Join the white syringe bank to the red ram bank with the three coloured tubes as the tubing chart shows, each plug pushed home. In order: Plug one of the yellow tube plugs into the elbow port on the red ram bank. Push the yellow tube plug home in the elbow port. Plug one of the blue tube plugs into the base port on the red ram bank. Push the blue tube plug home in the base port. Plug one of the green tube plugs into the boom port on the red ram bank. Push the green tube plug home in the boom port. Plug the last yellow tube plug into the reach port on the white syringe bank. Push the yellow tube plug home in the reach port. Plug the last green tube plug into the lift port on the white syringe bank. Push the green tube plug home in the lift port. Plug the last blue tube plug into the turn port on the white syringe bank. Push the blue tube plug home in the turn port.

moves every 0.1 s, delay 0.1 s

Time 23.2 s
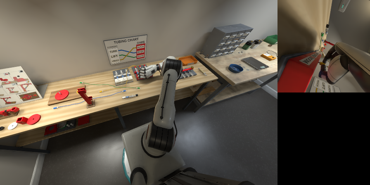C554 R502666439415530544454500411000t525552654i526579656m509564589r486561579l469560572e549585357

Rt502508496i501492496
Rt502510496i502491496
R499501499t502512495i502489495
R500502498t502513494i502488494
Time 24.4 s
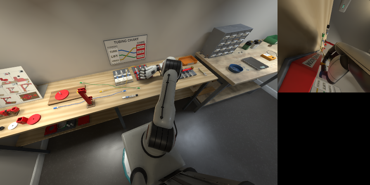C554 R502668439415530544453500412000t523552654i527579657m509564589r486561579l469560572e549586358

R499502499t503507497i501493496
R499500499t500500499i500499500
R499499499t500499500i500501500
R498497499t500498500i500502500
R496489500t500498500i500503500
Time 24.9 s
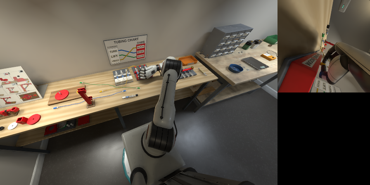C554 R502667439415530544454500411000t524551654i527580657m509564589r486561579l469560572e549586357

R494482502t501502500i499498499m500498516r500496514l501496513
R495486501t501505499i499494498m500498514r500497512l502496511
Rt501506499i500494498m500499506r500499506l501498505
R500501499t501504499i501496498m500500496r500501496l501501497
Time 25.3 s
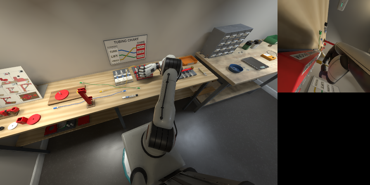C554 R500663439416530544454500411000t524553654i526578656m509562601r486558590l470556582e547583356

Rt501504498i501496498
Rt501504498i501495498m500500496r500501496l501501497
Rt501505498m500500496r500501496l500501497
Rt501506498i501494497m500500496l500501497
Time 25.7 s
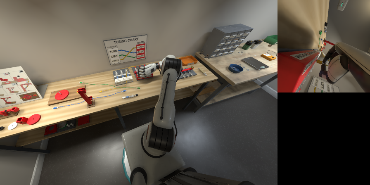C554 R500663440415530544454500411000t524554653i527577656m509562595r486559585l470557577e548583357

Rt501507498m500501496r499501497l500501497
Rt501507497i501493496
R501503498t501508497i501492496m500501499
R502505498
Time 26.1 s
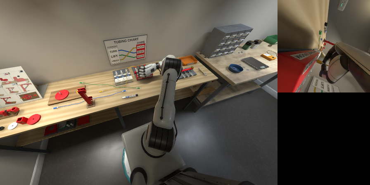C554 R500663440415530544454500411000t524555653i526577656m509563591r486559582l469558574e548583356

R503507499t502509497i502491496
R502510499t502509496i502490495
R501512498t503510496i502489495r500501499
R500512498i502488494m500500499
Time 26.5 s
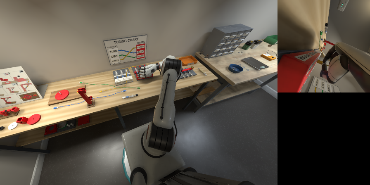C554 R501665440415530544453500412000t521555653i526577656m510563592r486560582l469558574e548585357

R502510498t504511495l500501499
R502509498t505511495m500501499r500501499
R500504498t505506497i502493496m500500503r500499502l501499502
R498498498t504498500i500502499m500496506r500500505l501498505
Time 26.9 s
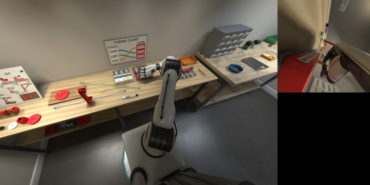C554 R501665440416530544453499412000t521556653i526578656m510564591r486560581l469559573e548585358

R498498498t504492502i499508500m499499508r500497511l501497509
Rt502491501i498510500m499500509l500499505
R499499498t501492501m500500504r500498506
Rt500497500i499503500m500500503r500500503l500500503
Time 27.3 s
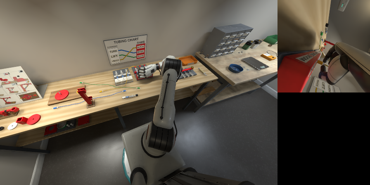C554 R500665439415530544454500411005t524547655i525586656m509562601r486557591l469556581e548584357

Rm500500503r500500502l500500502
Rt500501500i500499500l501500502
R503494497t500497500i500503500m500500503l501499501
R509486494m500501502
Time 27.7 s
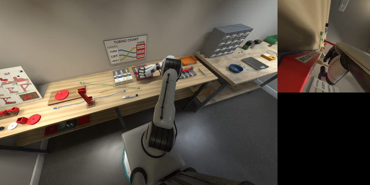C554 R501664439415530544454500411008t524545655i525588656m509561604r486557594l470556584e548584356

R515477490501499498500
R517473487501497496500l500500501
R514472485501494492500t500499500
R507475484502492487500
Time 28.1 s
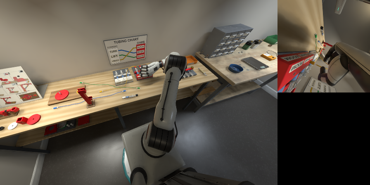C554 R508654434416534542457504410013t524542655i525591656m509562605r486557594l470555585e549574351

R497480482502490485500
R489485479502489484500
R484491479502490484500
R480494480502490484500
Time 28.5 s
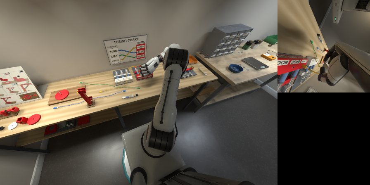C554 R505648425421552532472516405013t524542655i525591656m509562605r486557594l469555585e542562344

R477498481502489484500
R476500483501490484500
R475501483501490484500
R477501483502490484500
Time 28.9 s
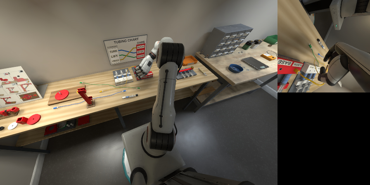C554 R495649417431569523491524403013t524542655i525591656m509562605r486557594l469555585e532554339

R477501482502490484500
R476500483502490485500
R476501483502491485500
R477501483502491484500
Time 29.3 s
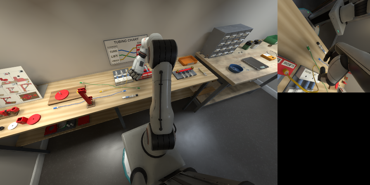C554 R486651410446583517512528405013t524542655i525591656m509562605r486557594l469555585e522549333

R477501483502490484500
R477501483502490485500
R477502483502491485500
R477502483502491485500
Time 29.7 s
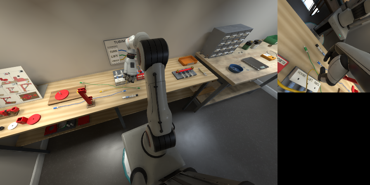C554 R477653402465593514532526409013t524542655i525591656m509562605r486557594l469555585e513547329

R476502483502491485500
R476502482502491484500
R478504483502491484500
R478507483502490485500
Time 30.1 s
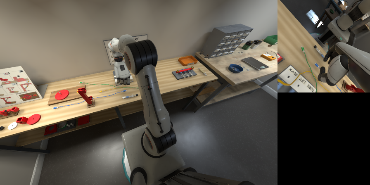C554 R468654395486598514550519416013t524542655i525591656m509562605r486557594l469555585e502549326

R480511484502491485500
R481515485503491485500
R484519488503491485500
R488522490502491485500
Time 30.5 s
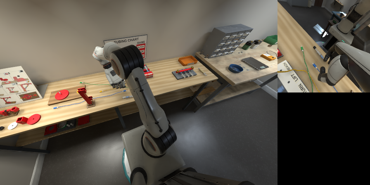C554 R461661389507598518565509425013t524542655i525591656m509562605r486557594l469555585e490554325

R492526493502492486500
R496528495502493489500
R499526497501495494500
R500522499501498498500
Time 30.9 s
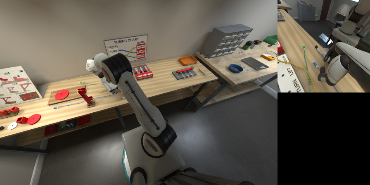C554 R459672387522595521574498432013t524542655i525591656m509562605r486557594l469555585e480563327

R501514500
R501506500
R501500499
hold
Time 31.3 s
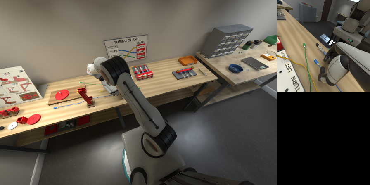C554 R459677387522595522574499432013t524542655i525591656m509562605r486557594l469555585e479565328

hold
hold
R502499500
R503499501
hold
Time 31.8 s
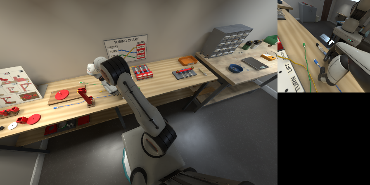C554 R459677387522595522574499432013t524542655i525591656m509562605r486557594l469555585e479565328

R502499500
hold
hold
R512501504
R521505508500499500500
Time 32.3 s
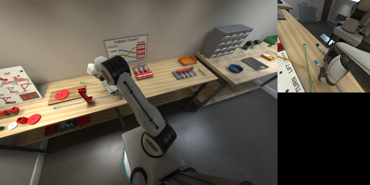C554 R461677388522595522574499432013t524542655i525591656m509562605r486557594l469555585e480564329

R521513508
R515519506500499500500
R508520503
R503515500
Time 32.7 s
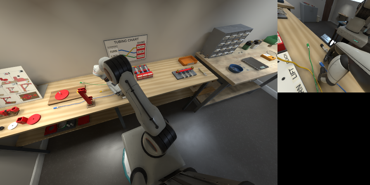C554 R467683391521595522575499433013t524542655i525591656m509562605r486557594l469555585e482565331

R501507499
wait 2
Rt500502501i500498501
Rt500505501i500496501
hold
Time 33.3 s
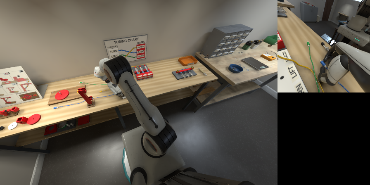C554 R467686391521595522575499433012t525543654i525590656m509562605r486557594l469555585e481567332

Ri500495500
Rt499502500i500495500
Ri500495500
Rt499502500i500495500
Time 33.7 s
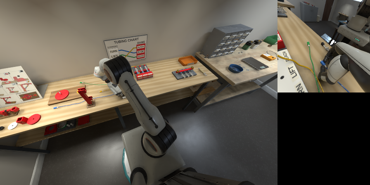C554 R467686391521595522575499433004t525548654i525584656m509562605r486557594l469555585e481567332

Rt499499500i500499500
Rt500504498i501496498m500500498r500500498l501500498
Rt501509496i502492495m500499495r500500496l501501496
Rt501513495i502488494r500500496
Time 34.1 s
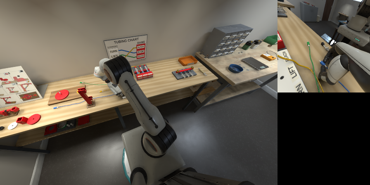C554 R467686391521595522575499433000t525550653i526581655m509562603r486557592l470556583e481567332

Rt501511496m500500495r500500496l501501496
Rt501510497i501491497m500500495r500500496l501501497
Rt502511496i502490496r500500496l501501497
Rm500500496r500501496l500501497
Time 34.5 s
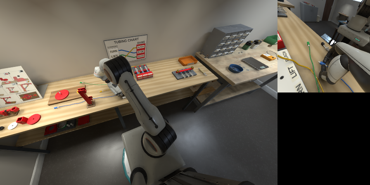C554 R467686391521595522575499433000t525551653i526579655m509562597r486557588l470557579e481567332

R501499499t502513495i502488494m500500496r500501496l500501497
R501491499500500501500m500500496r500501496l500501497
R502482500500501503500m500501496r499501496l500501497
R502470500500505508500t502511496i502489495m500501497l500501497
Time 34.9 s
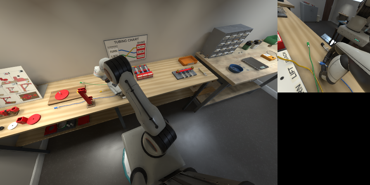C554 R467684391520595522574500433000t524552653i526579656m509562592r486558583l470558575e481566331

R502463500499509512500t502510496i502490495m500501497r499502498
R502460500498510515500t502511496i502489495m500502498r500502498
R502460500497510516500t503513494i503488493r500502499
R502458500498511516500r500502499
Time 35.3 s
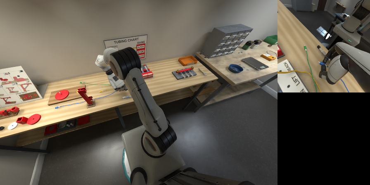C554 R467666391502598519562513423000t524552654i526579656m509564589r486560580l469559572e494553326

R503459501498511516500t503514494i502487493
R506460503498510516500
R510462505498510515500
R517467511498511516500
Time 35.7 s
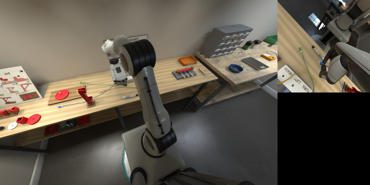C554 R467649393482597518545524414000t524552654i526579656m509564589r486561579l469559572e505544321

R524475517498510516500
R530484521498510516500
R533492522498510516500
R534496523498510516500
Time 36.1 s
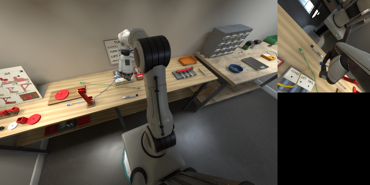C554 R476641400464591519526529408000t524552654i526579656m509564589r486561579l469559572e513542321

R533498523499510515500
R533498522499511515500
R534498523499511516500
R533498523499510516500
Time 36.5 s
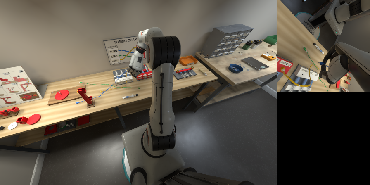C554 R491639412445580524501529404000t524552654i526579656m509564589r486561579l469559572e526546329

R533499523499510515500
R533499522500511515500
R533499522500511516500
R532500522499510516500
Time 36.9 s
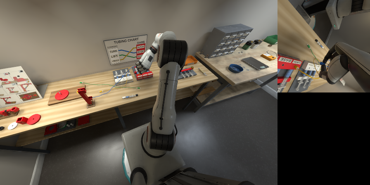C554 R503639422433568531482526405000t524552654i526579656m509564589r486561579l469559572e534551335

R531504523499511515500
R526512523500511515500
R521519522500511516500
R513527520499511516500t505513494
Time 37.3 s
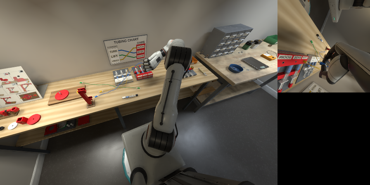C554 R515641433425552541462516409000t524552654i526579656m509564589r486561579l469559572e545561343

R505533516500511515500
R499535512500511515500
R497534509500510513500
R497527507500507509500
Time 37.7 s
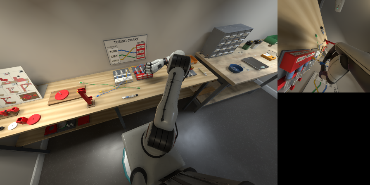C554 R517655441422535551446503416000t525552654i526579656m509564589r486561579l469559572e553575350

R497519504500504504500
R497509501500502501500
R498502499
Rt503512495i502489495
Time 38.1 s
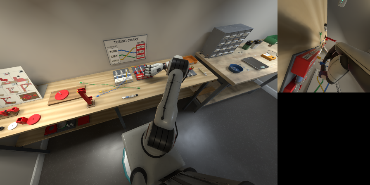C554 R516661443422530555442499419000t525552654i526579656m509564589r486561579l469559572e555582354

Rt502508497i501493497
Rt502506498i501494498
R499499499
R498499499
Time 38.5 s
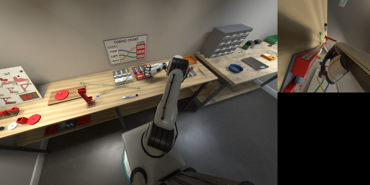C554 R516661444422530555442499419000t526552654i526579657m509564589r486561579l469559572e555582353

R497499498
hold
hold
hold
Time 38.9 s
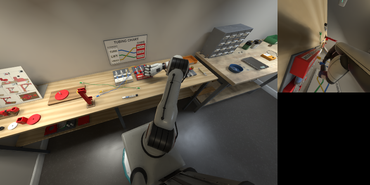C554 R515661443422530555442500419000t526552654i526579657m509564589r486561579l469559572e555581353

R499504500
R499508501
R499508500
R500506499500501500500
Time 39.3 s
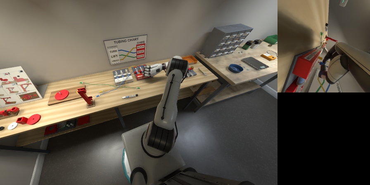C554 R515664444422530555442499419000t526552654i526579657m509564589r486561579l469559572e555583354

R500504499
R500503499
R499503499
R499503498
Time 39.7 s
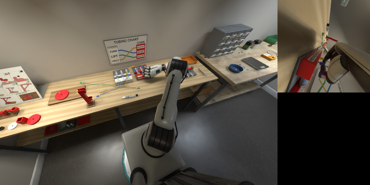C554 R515666444423530556441499419000t526552654i526579657m509564589r486561579l469559572e555584355

Rt502507497i502492495
Rt502509497i502491495
Rt502510496i502489494
Rt502512495i502489494
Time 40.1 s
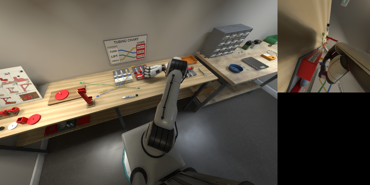C554 R515667444423530556441499419000t526552654i526579657m509564589r486561579l469559572e555584355

Rt502513494i502487493
Rt503514494
R500501499
R500503498
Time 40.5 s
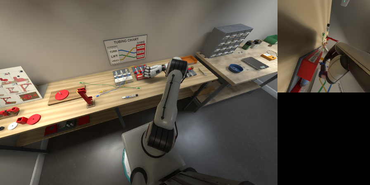C554 R515667444423530556441499419000t526552654i526579657m509564589r486561579l469559572e555585355

R500504498
R500505498
R500506498
R500506498
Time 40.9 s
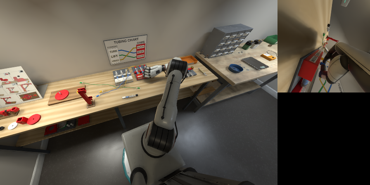C554 R516668444423530556441499419000t525552654i526579657m509564589r486561579l469559572e555585355

R500506498
hold
hold
R499502498t503511495i502489494
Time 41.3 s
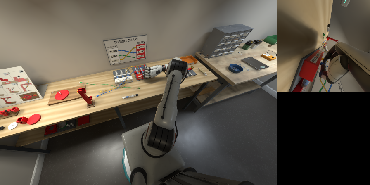C554 R516668444423530556441499419000t525552654i526579657m509564589r486561579l469559572e555585355

R498500498t501504498i501496498
R498499499t500499500i500501500
R498497499t500499500
R496490501t500498500i500502500
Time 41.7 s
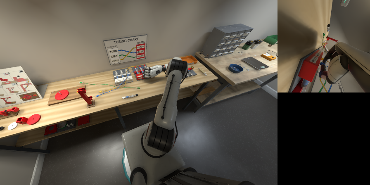C554 R516667444423531556441499419000t525551655i526580657m509564589r486561579l469559572e555585355

R494483503t499502499i500498499m499498517r500496514l501496512
R496486502t500505498i501495498m499497514r500496512l501496510
Rt500506498m500499508r500498507l501498506
R500501499i501496498m500501497r500501497l500501498
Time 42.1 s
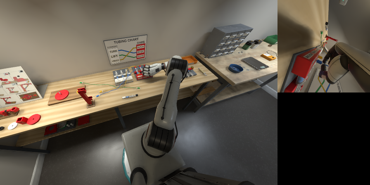C554 R514663445423531556441499419000t525554653i527578656m509561602r486557591l470555582e554582354

Rt500504499i500496498m500500495r500500496l501501496
Rt501504499m500500496r500500496
Rt501505498i501495498m500500496r500501496l501501497
Rt501506498i501494498m500500496r500501496l500501497
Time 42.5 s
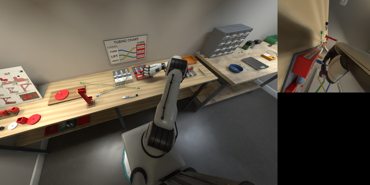C554 R514663445423530556441499419000t524555653i526578656m509562596r486558586l470557578e554583354

Ri501494497m500501496l500501497
R500501498t501507498i501493497r499502498l500501498
R502503497t501508497i501492496m500501499
R504505497
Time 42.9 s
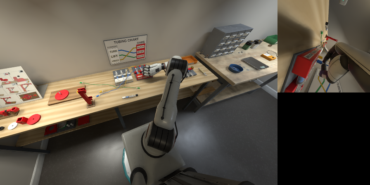C554 R514663445423530556441499419000t524555654i526577656m509563592r486560582l469558575e554583354

R503507498t502509496i502491495
R502510498i502490495r500500499
R500512498t503510496m500500499
R500513498i502489494l500500499
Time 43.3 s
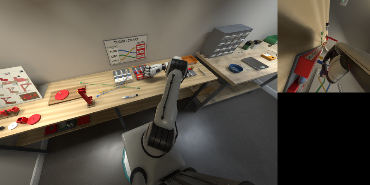C554 R515665445423530556441499419000t522556653i526578656m509563592r486560582l469558574e555584355

R501510498t504511495i502488494m500500498r500501498l500501499
R503509498
R500504498t504506497i501493496m500500503r500500502l501499502
R496499498t503497500i500502499m500496506r500499505l501497507
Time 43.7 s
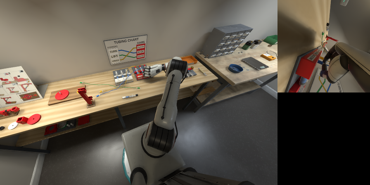C554 R516665445423530556441499419000t521556653i526578656m509563590r486560581l469559573e555585355

R496498499t503491502i499508500m500499508r500497511l502496507
Rt503491502i499509501m500500506l501498508
Rt501492501i499507501m500500504r500499506
Rt500497500m500500503r500500503
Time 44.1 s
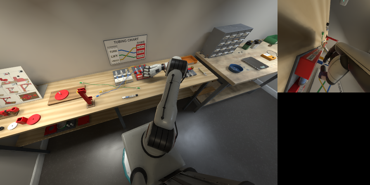C554 R514665445423531556441499419006t525547655i525587657m509561600r486557592l470555583e554584355

Rm500500503l500500501
Rt500501500m500500503l500500501
Ri500499500m500500503
R500499498m500501503
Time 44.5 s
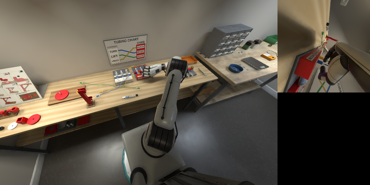C554 R514665445423530556441499419007t525546655i525588657m509561603r486557594l470555585e554584355

hold
hold
hold
R505490495t500496500i500504500
R511481491
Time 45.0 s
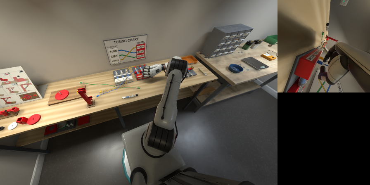C554 R515665444423530556441499419007t525546655i525587657m509562605r486557594l470555585e555582354

R514475487500498497500
R513474485499496494500
R509476485498495489500
R504480485497493485500
